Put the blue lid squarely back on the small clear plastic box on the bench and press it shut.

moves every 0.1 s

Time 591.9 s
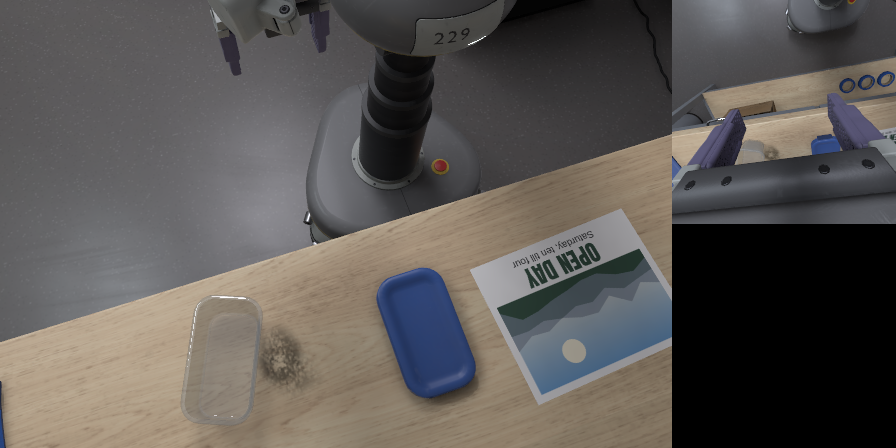C568 R482652366500600500595500532094e518535416

R500500500500500500482
R504503497499500500500
R509508493498500499500
R516515487496500499500
R523522480494500498500
R530529473490500497500
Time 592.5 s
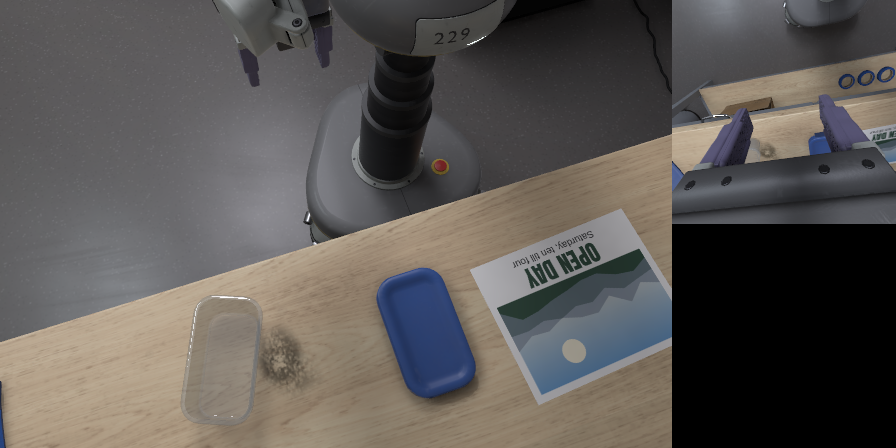C568 R486656362501600497595500532076e517536414

R536535468486500495500
R539539464483500494500
R540541462481500494500
R540543460480500494500
R539543460479500493500
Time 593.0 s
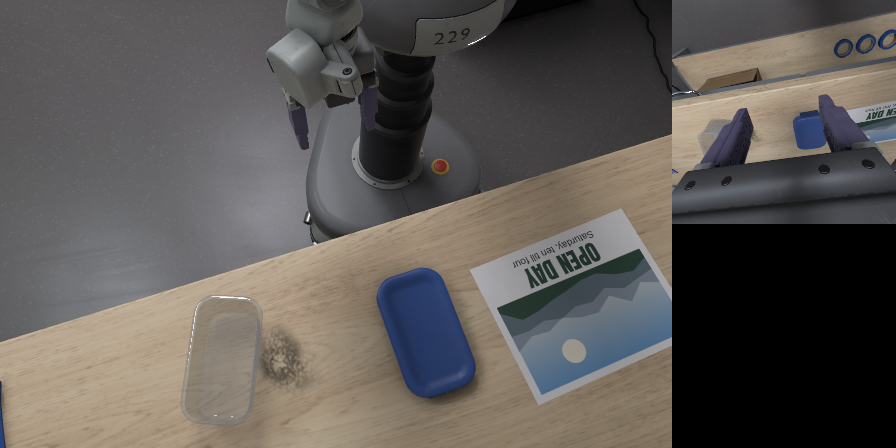C568 R501671348508597476595500532076e508542404

R538543459479500493500
R536542459479501493500
R534542459481501494500
R531541460483501494500
R525539465487500495500
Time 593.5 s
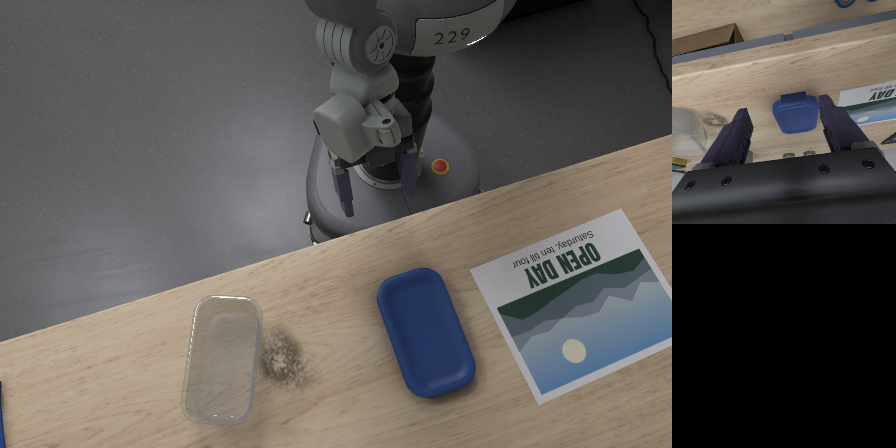C568 R516689332516587453595500532076e482564393

R520535470491500497500
R514528477494500498500
R509522484
R505514490
hold
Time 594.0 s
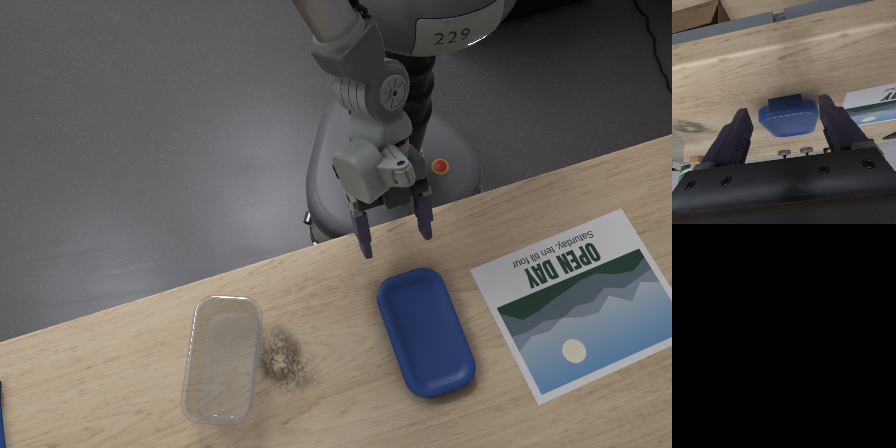C568 R521701323518582446595500532076e475581385

hold
hold
R500501500
R501505497
R501509494
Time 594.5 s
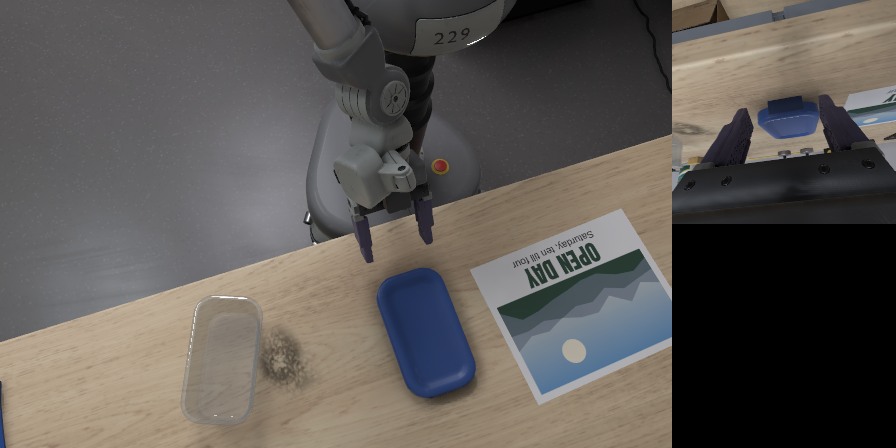C568 R522702322519582446595500532076e475583384

R502513491
R503515488
R504514488
R504511488
R504507490
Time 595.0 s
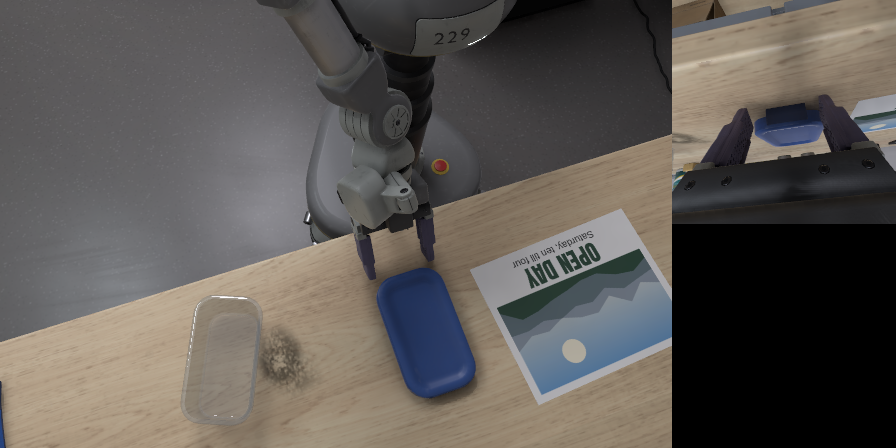C568 R523707317519582446595500532076e476588379

R503504492
hold
R501501498
hold
R500500500500500500460
R500500500500500500460
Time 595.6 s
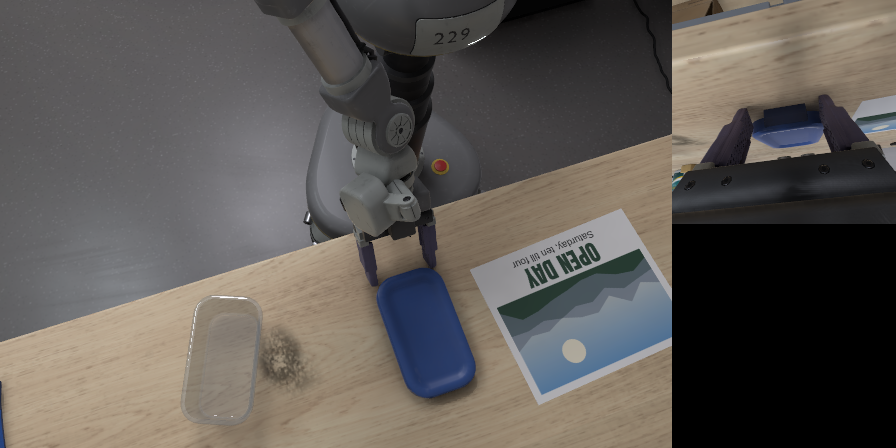C568 R523708316519582446595500532076e477589378

R500499500500500500460
R500499500500500500460
R500499500500500500460
R500500500500500500490
R500500500500500500490
R500500500500500500490
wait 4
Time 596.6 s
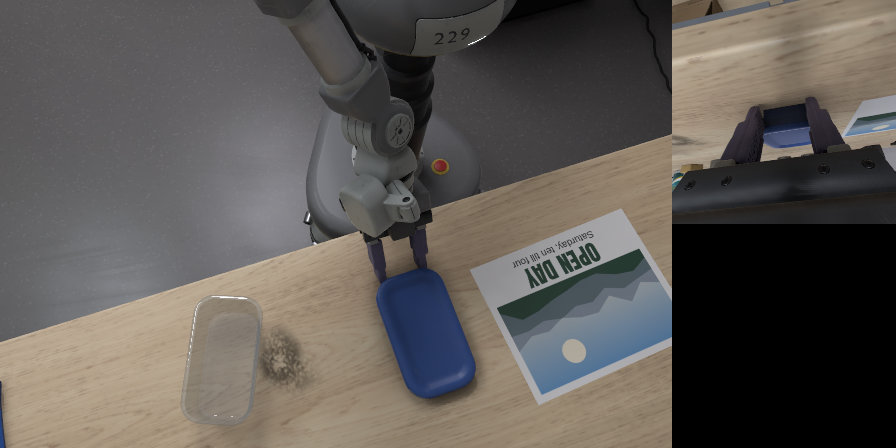C568 R523708316519582446595500532049e477589378

R499491500
R497481500
R490469500499502501500
R481462501498504501500
R467459501496508501500e492468532
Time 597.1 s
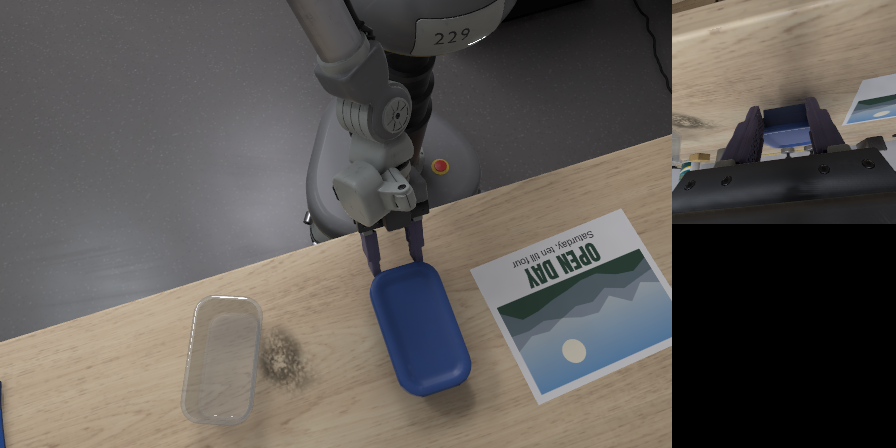C568 R520699316516581444595501530049e479581381

R453460500495511501500
R442465500493513501500
R434472499492515501500
R430479499491516502500
R428485499491516502500
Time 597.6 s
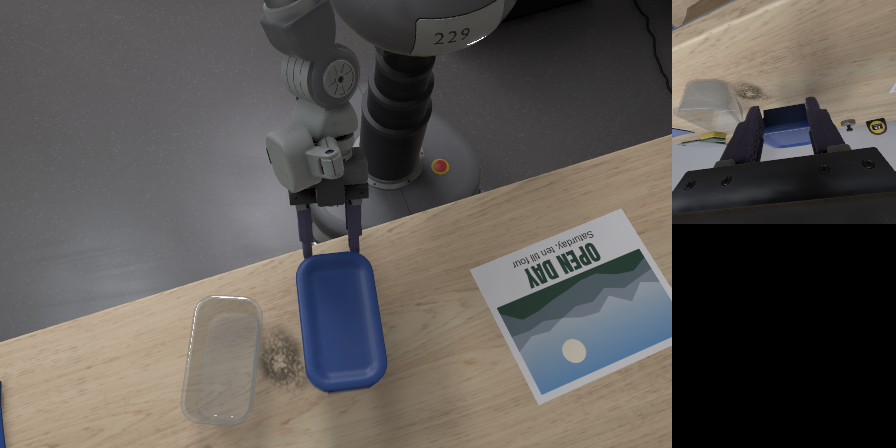C568 R496687315504576435599504511049e472573396

R429490499492515502500e475510533
R433495499493513501500e476514529
R441500498495510501500e479516523
R451503497496507501500e483516517
R465505496e488514509
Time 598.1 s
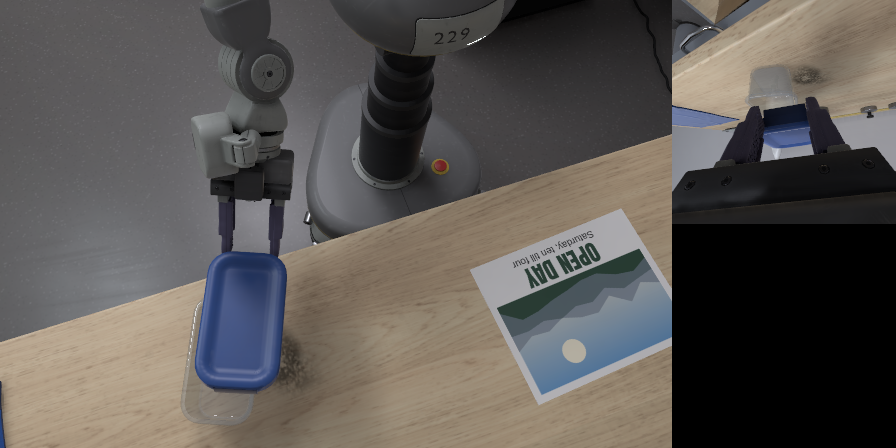C568 R471686314492570429600506495049e463578407

R476506496e492512504
R487505497e495508501
R494503499500501500500e498505500
hold
hold
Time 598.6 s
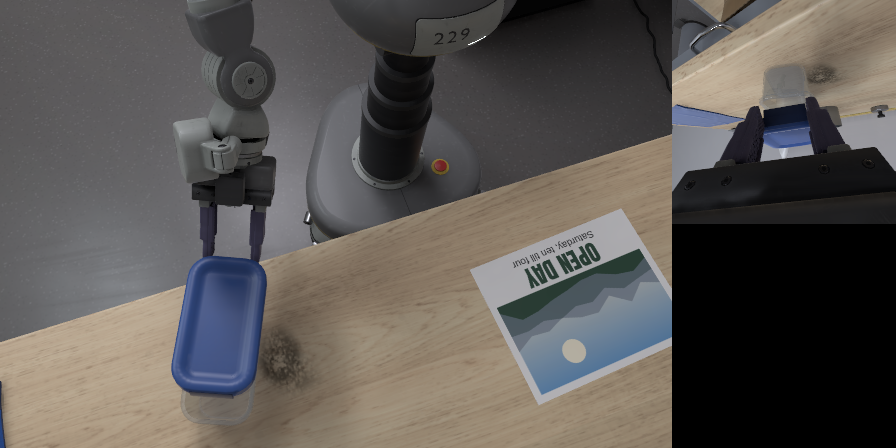C568 R467687313491570429600506494049e461581408

hold
hold
R500505494
R499511489
R499517485
R499520484
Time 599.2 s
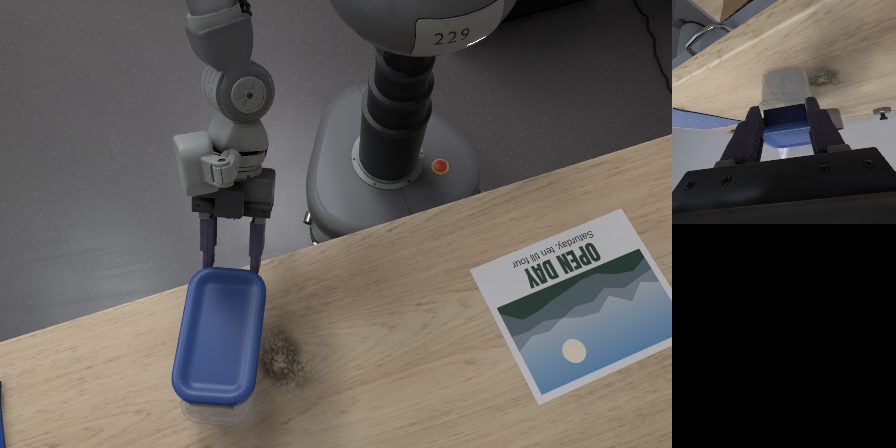C568 R466691310491570429600506494049e461584406

R500519488499500501500
R500517491
R500513494
R499509496
R499505496
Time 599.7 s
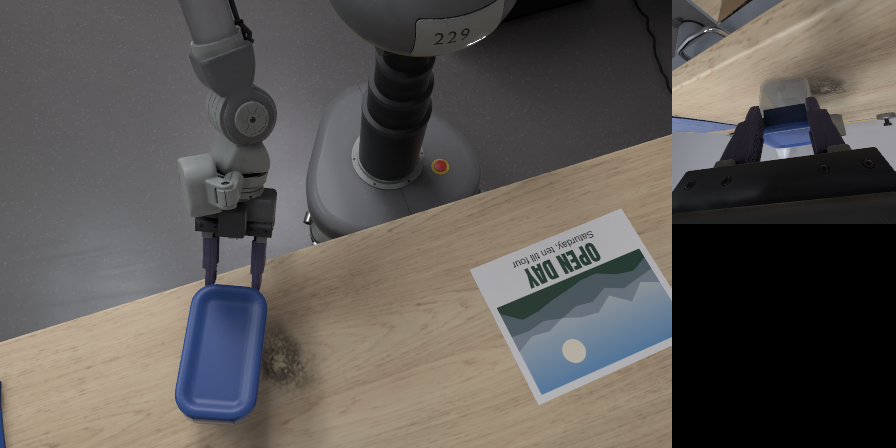C568 R466697307491570429600507494049e460591401

R498502495
R497500494501500499500
R496499494502499499500
R497500495504499497500
R498500497506500496500
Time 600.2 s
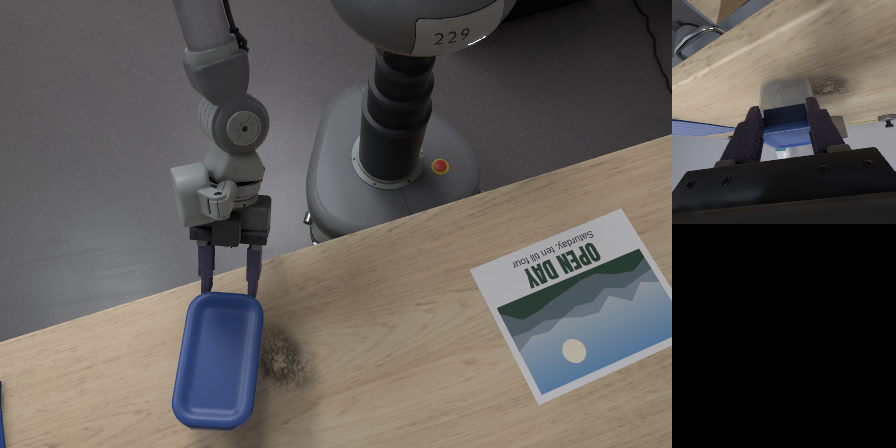C568 R465697304493572431600505495049e461591399

R499501499507500496500
R500500499507500496500
R500500500506500497500
R500501500505500497500
hold
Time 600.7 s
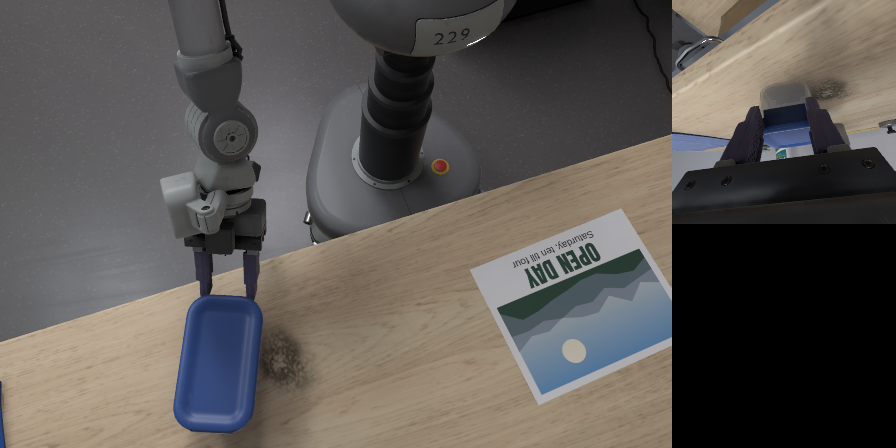C568 R465698304497578437600500495049e465587395

hold
hold
hold
R500500500500500500515
hold
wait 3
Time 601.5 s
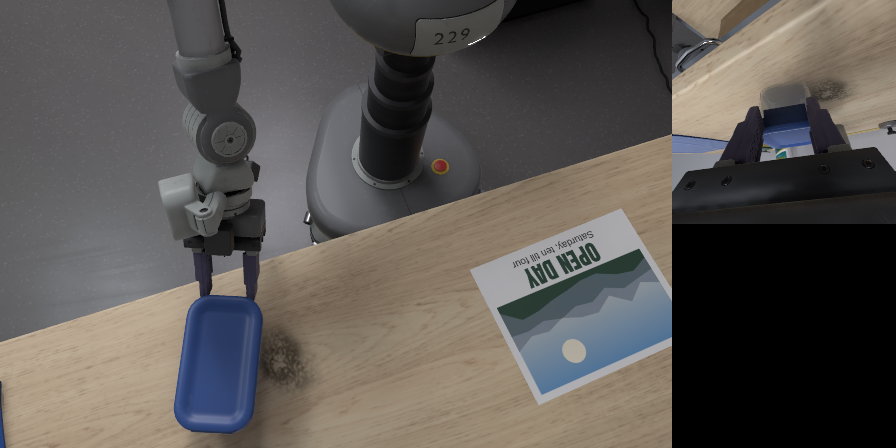C568 R465698304497578438600500495059e466586394

hold
hold
hold
R500493501
R500487500500500500486
R500478496
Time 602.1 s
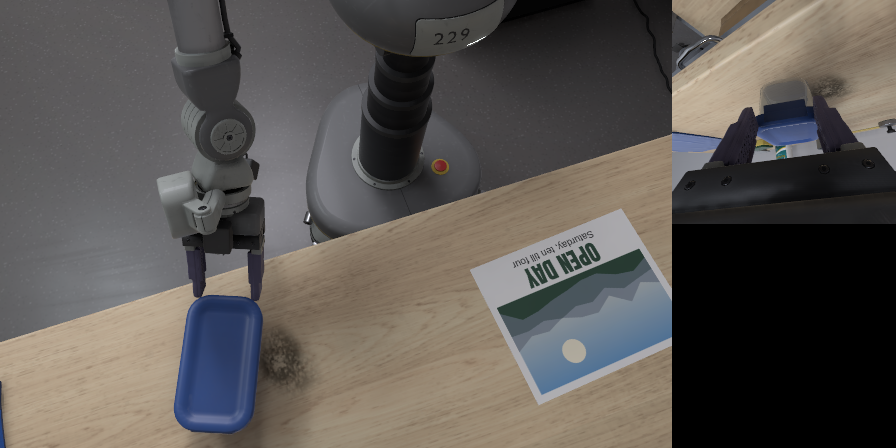C568 R465696304497578438600500495064e466585394

R500474490500500500460
R499473478500500500460
R499476466500500500460
R498484455500500500460
R498492450500500500472
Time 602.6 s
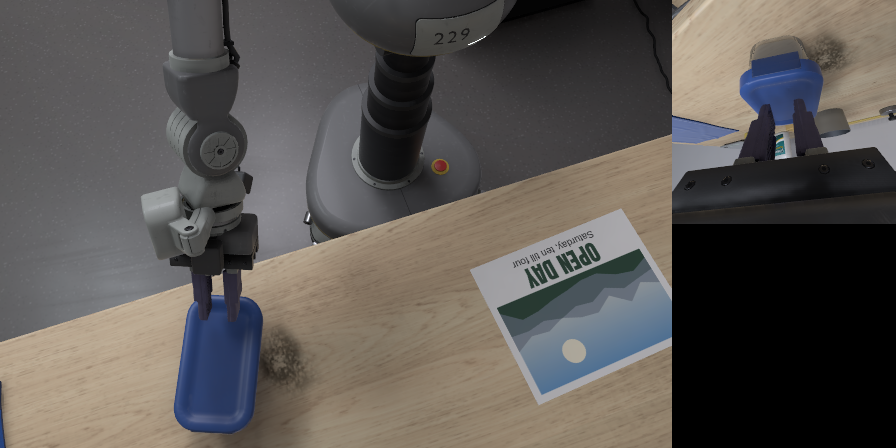C568 R464687293497578438600500495024e473579389

R498502453
R498508460
R499513472
R499514483
R500514492
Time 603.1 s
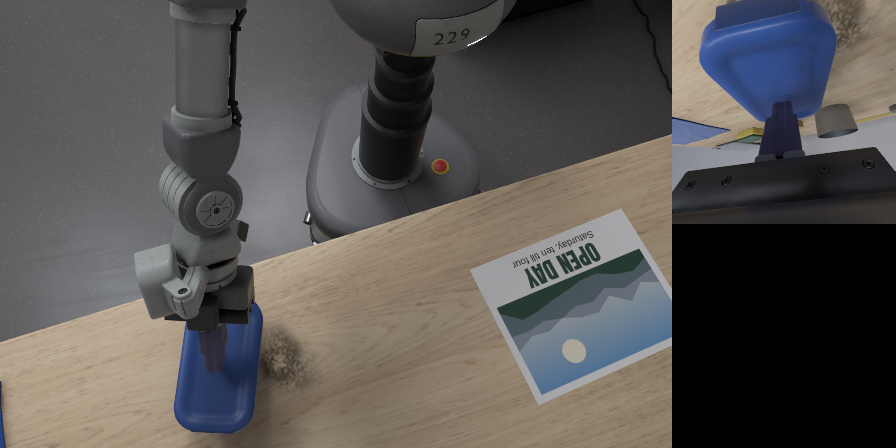C568 R464691280498578438600499495000e480587377

R500513497
R500511499
R500509500
R500510500
R500511500
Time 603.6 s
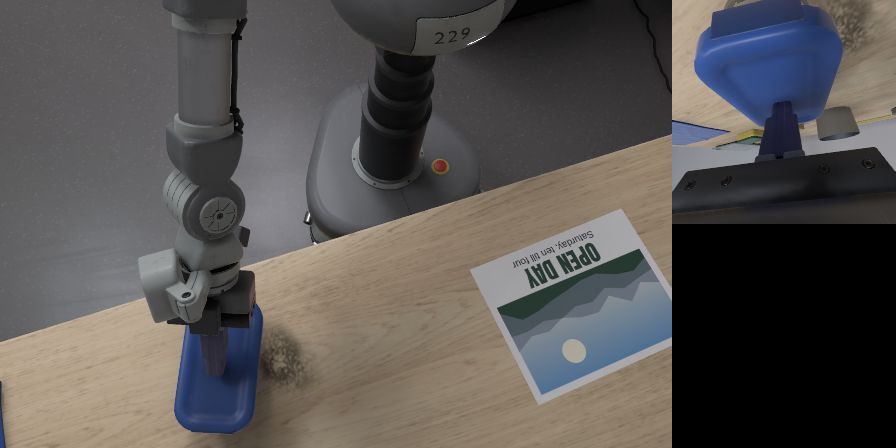C568 R463693279497578437600500495000e479590376

hold
hold
R500510500
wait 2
R500500501
R501490503501500499540
R502475509501500500540
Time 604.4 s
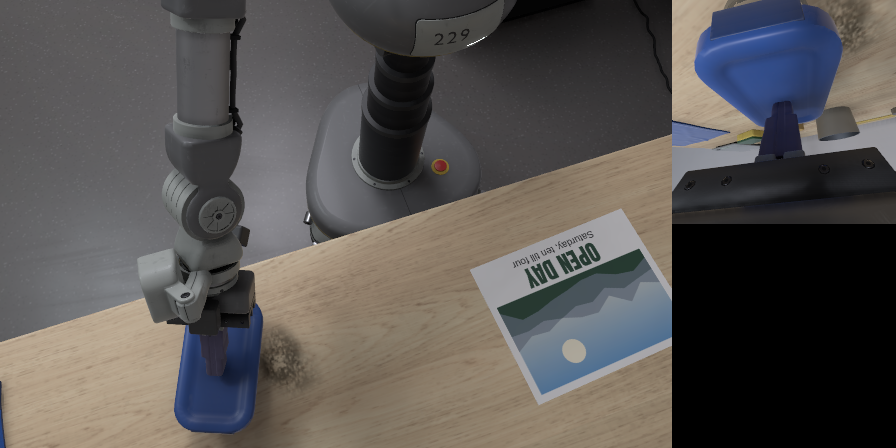C568 R464692279497578438600499495000e479589376

R503461517500500500540
R505455530500500500540
R508458541500500500540
R509465550501500500540
R510472554501500500530
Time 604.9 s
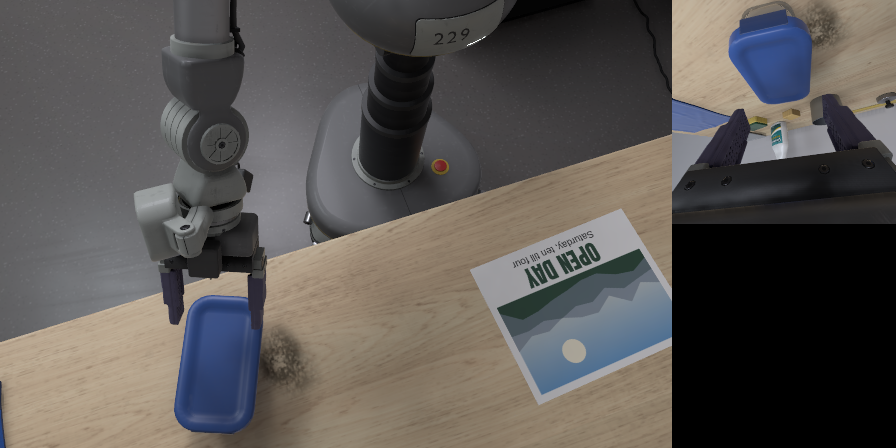C568 R466676293497578437600500495093e479573388

R510481551
R509489545
R507494536
R505497526
R503498516
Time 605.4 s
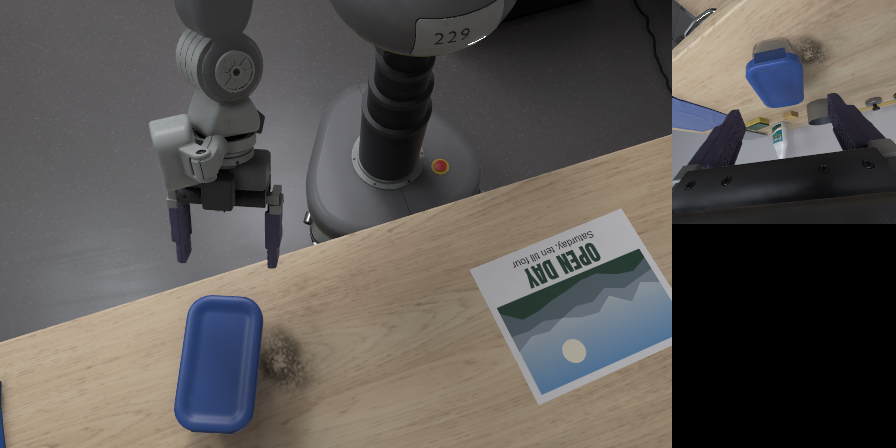C568 R469672308496578438600500495094e477563401

hold
hold
hold
hold
hold
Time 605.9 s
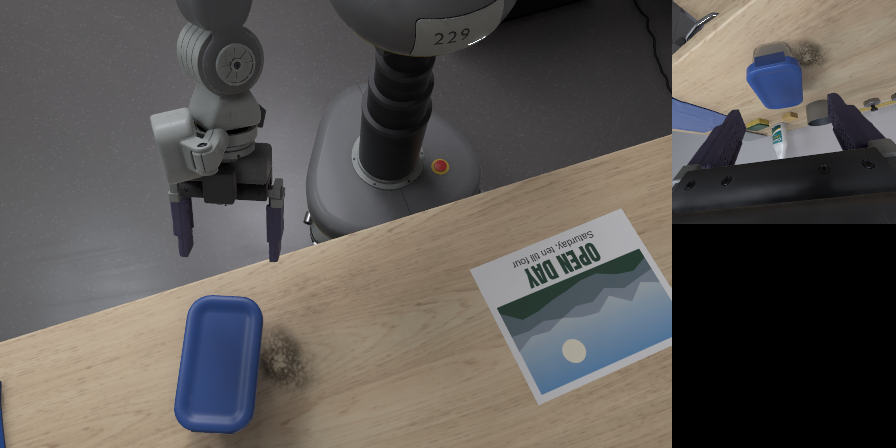C568 R469672310497578438600500495094e477563403

hold
hold
hold
hold
hold
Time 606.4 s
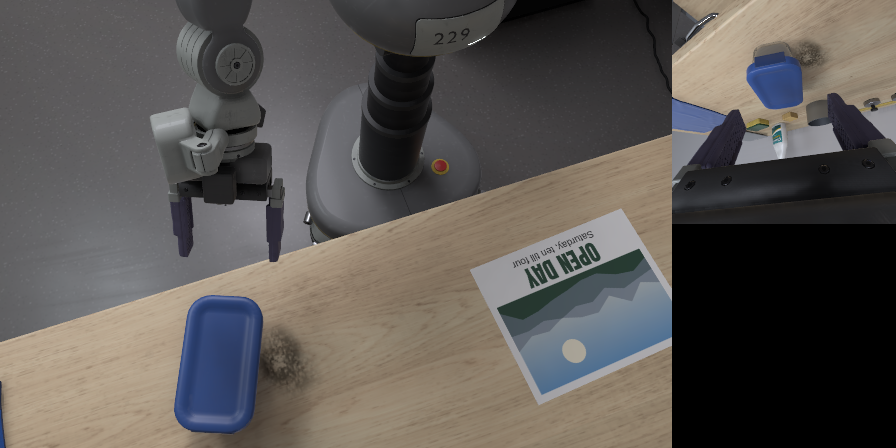C568 R469672310497578438600500495094e477563403

done
